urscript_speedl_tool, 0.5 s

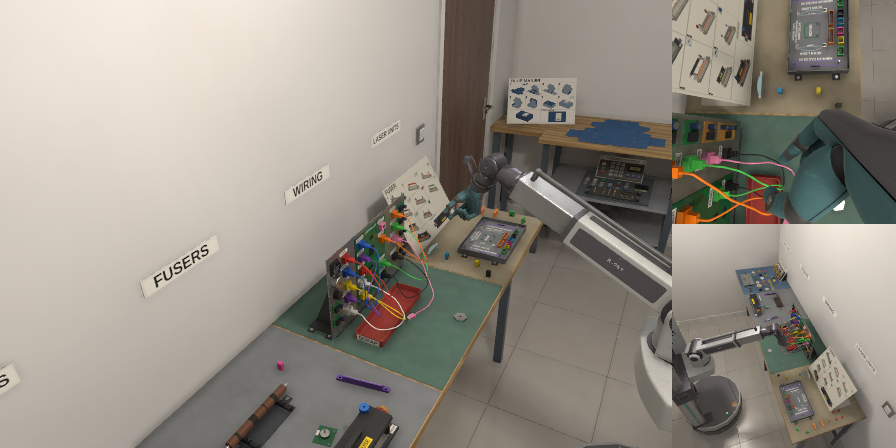R 332 816 1547, -82 56 -5, 48 74 47, 14, tips 15 25 122, 15 70 123, 7 36 86, -9 32 79, -18 32 70. Base. Camera 1964, -3 47 88, 100 6 0

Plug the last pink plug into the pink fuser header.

speedl(in_tool([-0.067, -0.022, 0.025, -0.27, -0.24, -0.59]), a=5)
rq_move(216)
set_thumb([0.000, 0.000, 0.000])
set_index([0.000, 0.000, 0.000])
set_middle([0.000, 0.000, 0.000])
set_ring([0.000, 0.000, 0.000])
set_little([0.000, 0.000, 0.000])
set_base([0.000, 0.000, 0.000])
